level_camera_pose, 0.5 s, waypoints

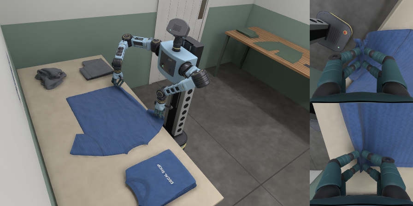R -194 1113 1537, 1 100 1, -83 2 -56, 0, tips 19 -9 128, 19 7 128, -19 8 128, -19 -9 128. L 161 1106 1189, 1 100 1, -44 1 -90, 0, tips 19 10 128, 19 -6 127, -19 -9 129, -19 8 128. Base. Camera 1148, 7 64 77, 99 -12 0
R451778634501600501417502444000t500500500i500500500m500500500r500500500 L540776547501600501456501410000t500500500i500500500m500500500r500500500 B500500500

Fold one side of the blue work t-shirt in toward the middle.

R449776633511599508418513445000t500525485i500464471m500463470r500538470 L534765543509599505444509418000t500475485i500535472m500538470r500463470
